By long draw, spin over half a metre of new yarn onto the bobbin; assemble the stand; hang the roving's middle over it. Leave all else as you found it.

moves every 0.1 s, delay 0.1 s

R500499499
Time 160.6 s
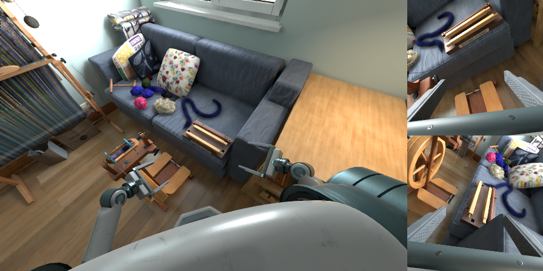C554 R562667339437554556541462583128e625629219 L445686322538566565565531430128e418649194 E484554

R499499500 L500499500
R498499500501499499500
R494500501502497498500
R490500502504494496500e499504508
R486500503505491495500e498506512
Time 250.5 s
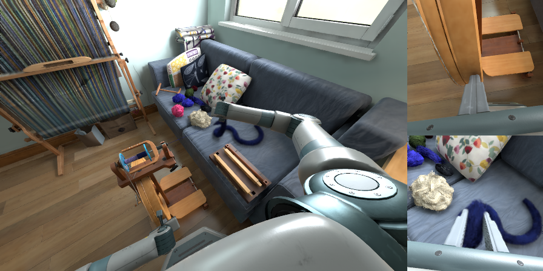C547 R540648433516573567597500477031e605593348 L451717294473587542585501553000e397643226 E474547

R504498502 L450389577521499513500
R504499502 L499462500505499503500e497497507
R505498502 L544544429489500493500e523523472
R506496500 L560610406479500487500
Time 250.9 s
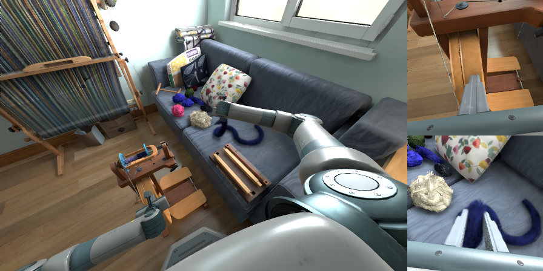C547 R542649433516573567597500477031e606592347 L441689310465576555584500554000e388634236 E474547

R505496500 L548637422476500485500
R504498502 L523605460482500488500
R504500503 L502547494491500494500
R505498503 L481468529506500503500
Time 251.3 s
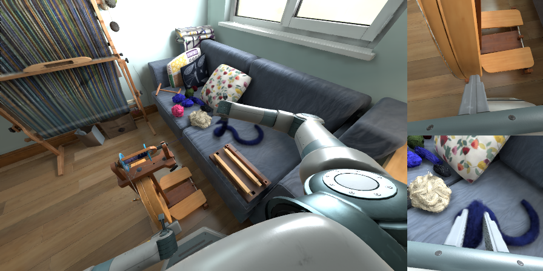C547 R543648434516573567597500477031e607592348 L455725288476590537584501554000e398644225 E474547

R505497502 L465409556518500511500
R505497502 L445372586525500516500
R505498502501501500500 L438370595526500516500
R505499502 L477432535513500508500
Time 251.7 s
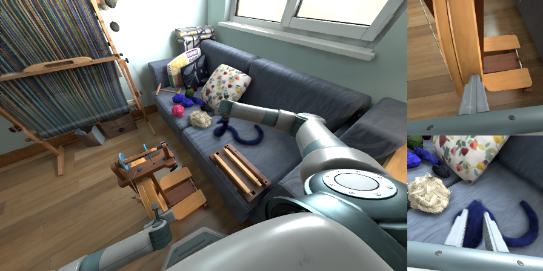C547 R545647435516572567597500477031e607591348 L444700306467580551584500554000e393639231 E474547

R505499502 L529511452496500497500e513514482
R505497500 L558588408482500488500
R505495500 L556634411475500485500
R504497501 L532623446478499487500
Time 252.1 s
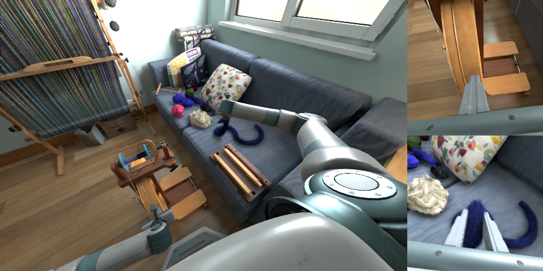C547 R547647436517572567597500476031e608591347 L449702297469582549585500553000e392639231 E474547

R504499503 L511575480
R504499503 L489498515501500499500
R505498502 L471429544515500508500
R505497501 L453383574524500514500
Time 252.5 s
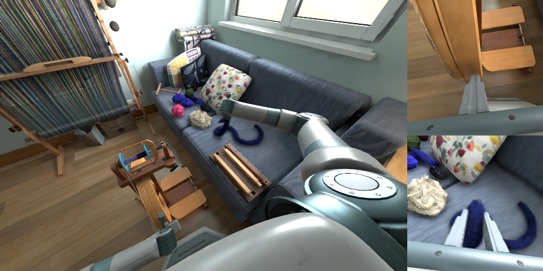C547 R548647437517572567597500476031e609591347 L453723291475589538584501554000e398644226 E474547

R505497501 L436363599527500517500
R505498501 L459402564518499511500
R504499502 L510477481502500501500e503503498
R504498501 L551560418486500491500e526527466
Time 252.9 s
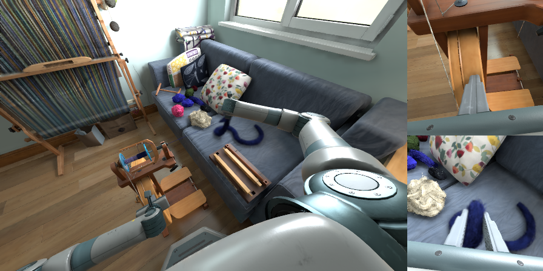C547 R550647437517572567597500476031e610590346 L438688315464574557584500554000e388634236 E474547

R505496500 L559620405477500486500
R505496501 L543635430476500486500
R504499502 L519596467483500490500
R504499503500501499500 L498532501494500496500
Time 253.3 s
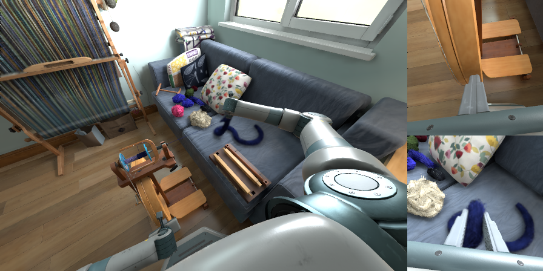C547 R551647438517572567597500476031e611590347 L454721290474588539584501554000e396643227 E474547

R504498502 L477454535509500505500
R505497502 L461400562520500512500
R505498501 L442368591526500516500
R505498501 L433369603526499516500
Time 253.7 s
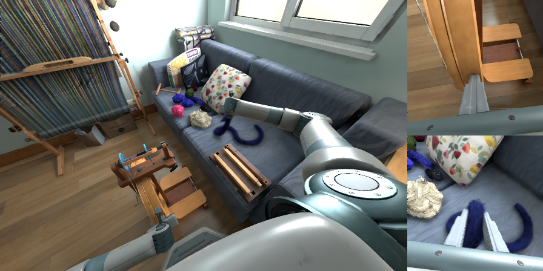C547 R553646439518572567597500475031e611589347 L448709299470584546585501553000e395641229 E474547

L447408581519500511500
L470450544
L489480515
L497492504
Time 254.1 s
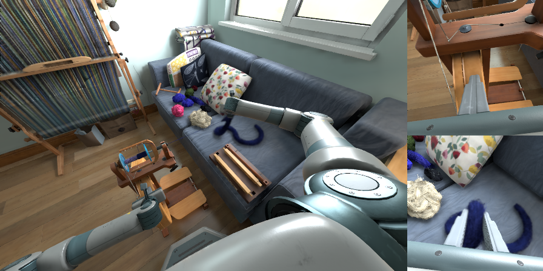C547 R554647439518572567597499475031e612589346 L433680323461569561584500554000e385630240 E474547

hold
hold
hold
hold
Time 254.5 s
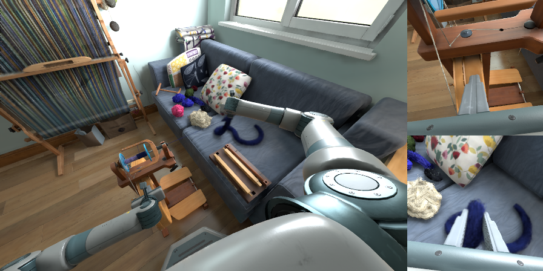C547 R554646439518572567597500475031e612589346 L432680323461568561584500554000e385630241 E474547

R499498499
hold
hold
hold
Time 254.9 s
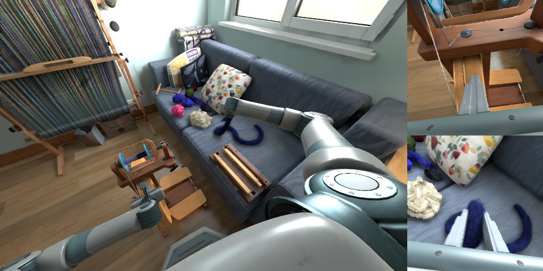C547 R553646439518572567597500475031e612589346 L432680323461568562584500554000e385630241 E474547

hold
hold
hold
hold
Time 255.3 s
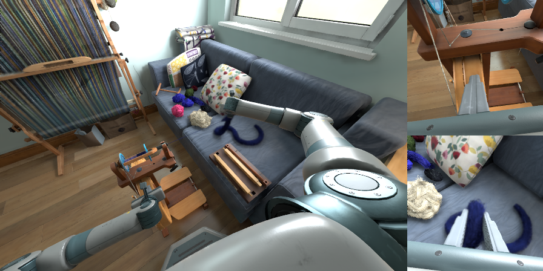C547 R553646439518572567597500475031e612589346 L432680323461568562584500554000e385630241 E474547

R501498500 L534532446492500495500
R503498501 L564569398483500490500e532537459
R504497501 L575615382476500485500
R505496501 L560642404473500483500
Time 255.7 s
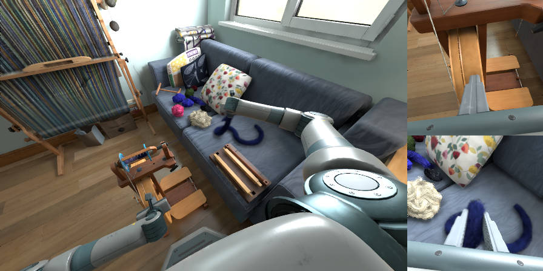C547 R554646439518572567597499475031e612589346 L444692306465577554584500554000e389635235 E474547

R505498501 L533624444478499486500
R504499502 L510574480
R505499502 L488497516500500499500
R505497502 L471429545514500508500
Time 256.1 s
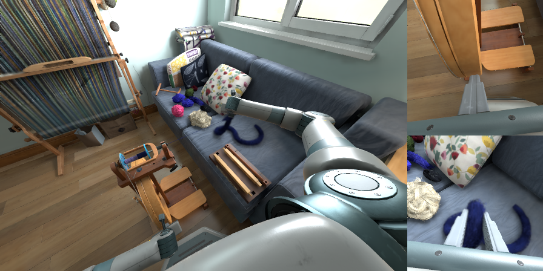C547 R555646440518572567597500475031e612588346 L455727288476590536584501554000e399644225 E474547

R505497501501501500500 L452384574523500514500
R505497501 L436363599527500517500
R505498501 L457400565519499512500
R505499503 L510477483502500501500e503503499
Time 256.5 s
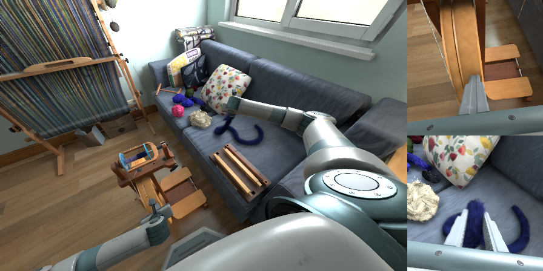C547 R557646441518572567597500474031e613588346 L440693312465576555584500554000e391637233 E474547

R505498502 L551560419486500492500e526528466
R505496500 L560620405477500486500e535535458
R504496501 L543635430476500485500
R504499502 L519596467
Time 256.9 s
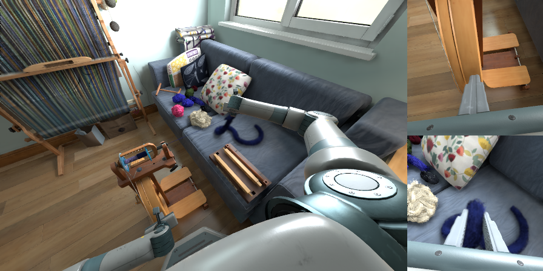C547 R559645442518571568597500474031e614588346 L452710294471585545584501554000e394640229 E474547

R504499503 L497531501495500496500
R505498502 L477454535509500505500
R505497501 L460399562520500512500
R505497501 L442368591526500516500
